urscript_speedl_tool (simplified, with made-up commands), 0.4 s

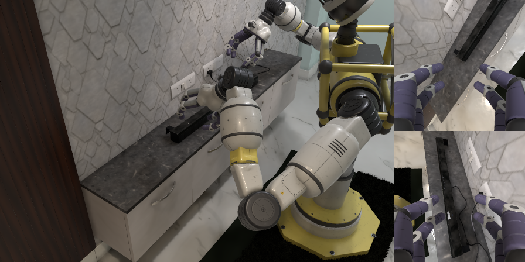R 234 882 1923, -56 79 -26, -65 -21 73, 99, tips 29 -68 234, 29 56 234, -29 56 234, -29 -56 234. L -6 886 1344, -45 77 45, 86 50 1, 102, tips 30 70 235, 29 -58 235, -29 -58 235, -29 58 235. Camera 1119, 0 58 81, 100 0 0

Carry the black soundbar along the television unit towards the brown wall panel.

right: speedl(in_tool([-0.096, -0.033, 0.013, -0.01, -0.12, -0.17]), a=5)
right: rq_move(160)
right: set_thumb([0.000, 0.024, 0.000])
right: set_index([0.000, -0.027, -0.002])
right: set_middle([0.000, -0.027, -0.002])
right: set_ring([0.000, 0.027, -0.002])
left: speedl(in_tool([0.123, 0.031, 0.118, -0.08, -0.48, 0.49]), a=5)
left: rq_move(146)
left: set_thumb([0.000, -0.011, -0.002])
left: set_index([0.000, 0.004, -0.002])
left: set_middle([0.000, 0.004, -0.002])
left: set_ring([0.000, -0.004, -0.002])
